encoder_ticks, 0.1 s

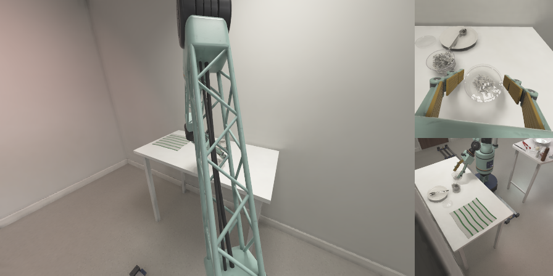R joints 47 25 125 -91 32 -44, 396 -665 976, -10 -68 -73, -98 19 -4, 123. Torso joints 8. Base. Camera 25 129 1474, 45 -80 -39, -87 -49 0
2588,2333,3467,1014,2415,1551,123,8,0,0,2048

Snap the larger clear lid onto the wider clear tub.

2599,2331,3451,1089,2386,1469,100,8,0,0,2048
